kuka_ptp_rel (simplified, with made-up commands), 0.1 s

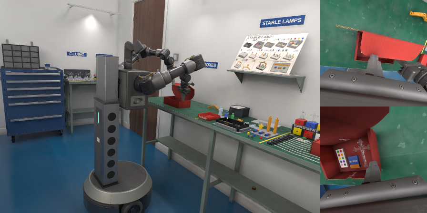R joints 119 21 -112 106 -58 12 -5, 546 -97 81, 20 21 -96, 6 -98 -21, 0. L joints 130 13 -110 93 -64 28 -5, 558 64 199, 21 -18 -96, -1 -98 19, 0. Torso joints 551. Base. Camera -676 -1403 418, 58 78 -23, 81 -58 7

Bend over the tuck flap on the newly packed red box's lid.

L: PTP_REL {A1 -0.49, A2 0.10, A3 -0.20, A4 -0.05, A5 0.20, A6 -0.46, A7 -0.22}
L: GRIP(0.8)
